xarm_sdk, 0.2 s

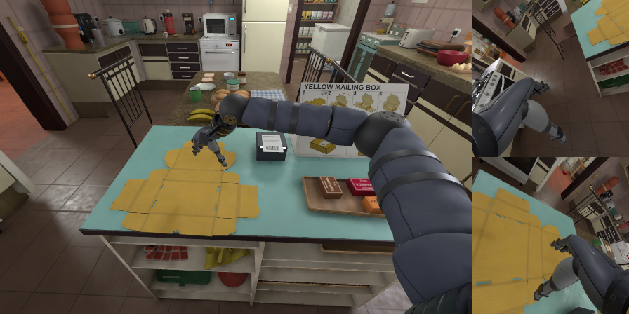R 620 -102 128, 5 -9 -99, 78 62 -2, 96, tips 15 -12 123, 21 106 124, 4 106 125, -13 107 122, -28 104 102. L 346 503 190, 0 0 -100, -100 0 0, 96, tips 15 12 123, 21 -106 124, 4 -106 125, -13 -107 122, -28 -104 102. Base. Head -19 40. Camera 131 -27 535, 73 -25 -64, -32 -95 0
right.set_servo_cartesian([620.3, -102.2, 128.0, -179.1, 6.0, 128.4])
right.set_gripper_position(850)
right.move_thumb(15.0, -12.1, 123.1)
right.move_index(21.1, 105.7, 124.2)
right.move_middle(3.9, 106.3, 125.3)
right.move_ring(-12.5, 106.7, 121.6)
right.move_little(-28.2, 104.4, 102.2)
left.set_servo_cartesian([346.3, 503.0, 190.4, 180.0, 0.0, -90.1])
left.set_gripper_position(850)
left.move_thumb(15.0, 12.0, 123.1)
left.move_index(21.1, -105.6, 124.2)
left.move_middle(4.0, -106.2, 125.3)
left.move_ring(-12.6, -106.9, 121.5)
left.move_little(-28.2, -104.4, 102.2)
base.move(0.0, 0.0, 0.0)
head.move(-18.7, 39.9)

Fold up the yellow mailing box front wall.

right.set_servo_cartesian([620.2, -101.9, 128.2, -179.1, 6.0, 128.4])
right.move_thumb(14.9, -12.0, 123.1)
right.move_ring(-12.6, 106.7, 121.6)
left.set_servo_cartesian([346.8, 504.1, 189.2, 180.0, 0.0, -90.0])
